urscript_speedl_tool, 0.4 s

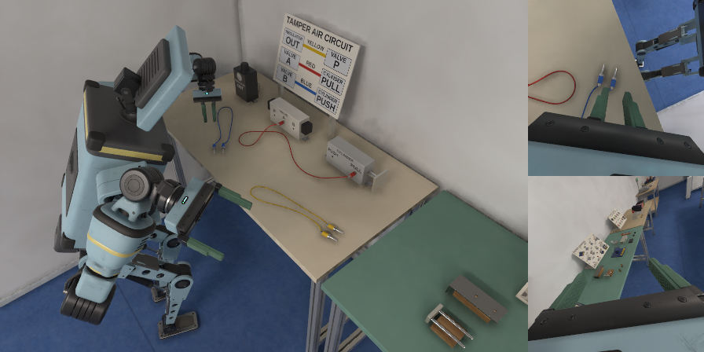R -90 610 474, 88 26 -39, -44 20 -88, 110. L -264 937 1297, 2 90 -44, -100 0 -6, 26. Base. Camera 1065, -3 70 71, 100 4 0

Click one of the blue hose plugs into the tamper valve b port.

speedl(in_tool([0.000, 0.000, 0.000, 0.00, 0.00, 0.00]), a=5) # right
rq_move(0) # right
speedl(in_tool([-0.043, -0.004, 0.149, 0.00, 0.00, 0.00]), a=5) # left
rq_move(196) # left
set_base([0.000, 0.000, 0.000])
